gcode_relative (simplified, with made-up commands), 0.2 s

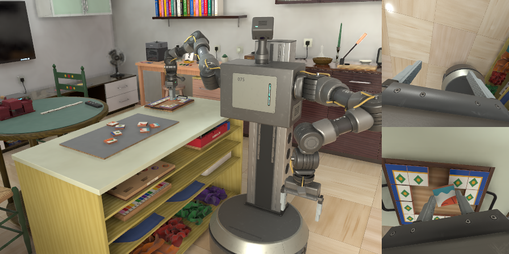R -203 -733 805, 1 0 -100, 94 35 1, 49. L 480 344 686, 0 0 -100, 0 -100 0, 110. Base. Camera 1494 593 1375, -77 -54 -34, -56 83 -3

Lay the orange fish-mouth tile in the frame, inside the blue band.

T1 G91 G1 X-36.8 Y-9.3 Z-4.8 A0.4 B0.0 C-9.6 S39.1
